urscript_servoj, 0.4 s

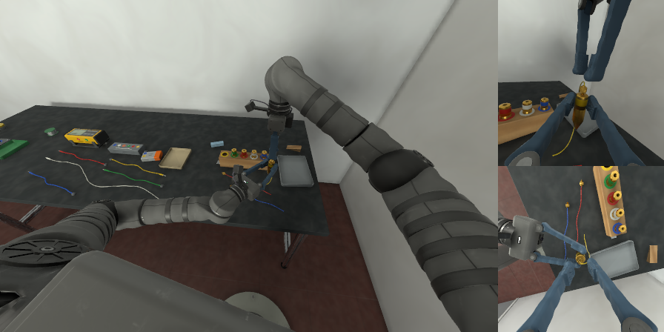R joints 82 -2 -65 68 127 -142 -153, 560 77 230, 0 0 -100, 100 7 0, 28. L joints 30 47 -67 124 -31 -50 -78, 553 81 164, 90 -43 -1, -43 -90 0, 24. Camera 97 24 628, 66 21 -72, 30 -95 0
servoj([1.4232, -0.0402, -1.1337, 1.1943, 2.2226, -2.4812, -2.6715]) # right
rq_move(197) # right
servoj([0.5216, 0.8185, -1.1727, 2.1621, -0.5416, -0.8738, -1.3587]) # left
rq_move(205) # left

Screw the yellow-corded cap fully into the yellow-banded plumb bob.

servoj([1.5173, 0.0046, -1.3154, 1.2003, 2.2290, -2.2357, -1.9356]) # right
rq_move(254) # left
